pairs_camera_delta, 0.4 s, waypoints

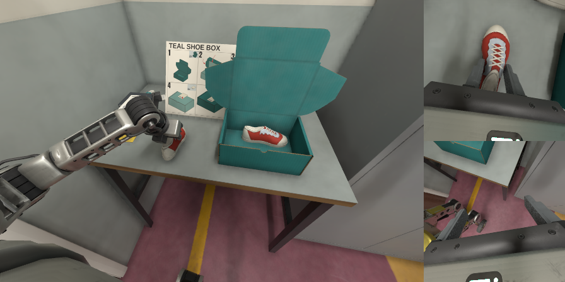R 409 80 183, -21 24 95, 92 -28 28, 110. L -140 -18 582, 9 23 97, 99 12 -12, 38. Base. Head 17 45. Camera 1273, 0 -71 -71

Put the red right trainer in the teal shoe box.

R: position x=+1 y=-1 z=-1 | L: position x=+50 y=-57 z=-57 rotation rx=+0.0 ry=+12.0 rz=+12.0 grip=-10
